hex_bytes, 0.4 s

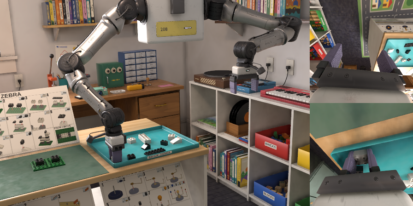R -188 578 1434, 0 100 0, -43 0 90, 30. L 380 340 1584, 0 100 0, -95 0 -31, 94. Base. Camera 1379, -1 24 97, 100 4 0

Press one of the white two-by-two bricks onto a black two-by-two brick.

8ED862659800800800FFB800800800800800800000800800800
